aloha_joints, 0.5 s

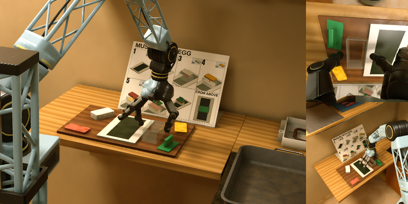R joints 35 39 9 101 -6 41 -105, 656 -306 68, 0 4 -100, 14 99 4, 79, tips 0 -53 176, 30 120 161, 0 49 178, -30 125 157. Torso joints 507. Base. Camera -1051 -559 812, 92 14 -36, 18 -98 7
[0.607, 0.678, 0.159, 1.771, -0.101, 0.715, -1.833, 0.52, 0.000, -0.053, 0.176, 0.030, 0.120, 0.161, 0.000, 0.049, 0.178, -0.030, 0.125, 0.157, 0.507, 0.000, 0.000, 0.000]

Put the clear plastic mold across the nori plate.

[0.605, 0.707, 0.156, 1.774, -0.108, 0.682, -1.830, 0.44, 0.000, -0.046, 0.175, 0.030, 0.123, 0.158, 0.000, 0.041, 0.177, -0.030, 0.123, 0.159, 0.507, 0.000, 0.000, 0.000]
